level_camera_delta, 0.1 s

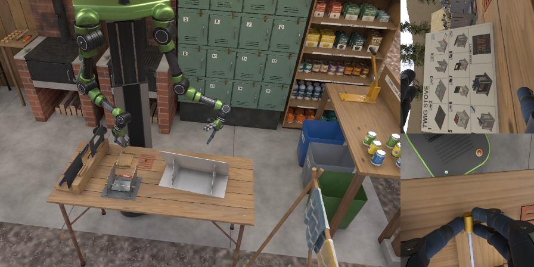R -469 1505 1670, 17 98 -1, 98 -17 -8, 8, tips 0 -11 144, 12 14 146, -12 14 146. L 110 1406 1678, -60 24 -76, 15 97 19, 126, tips 0 75 145, 12 -74 147, -12 -74 147. Base. Camera 1565, 3 64 77, 100 -4 0

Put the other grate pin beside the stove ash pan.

R504479482502486504492t500521489i500481491m500480491 L500500500 B500500500
